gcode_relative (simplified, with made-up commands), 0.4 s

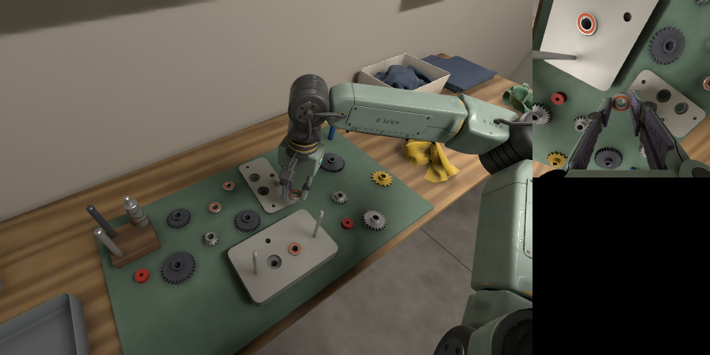R 654 -54 927, 0 -1 -100, 88 48 0, 30. Base. Camera 369 227 1421, 54 -37 -75, -55 -83 1

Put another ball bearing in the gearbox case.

G91 G1 X-50.7 Y65.3 Z7.4 A0.1 B-0.2 C-15.5 S19.9
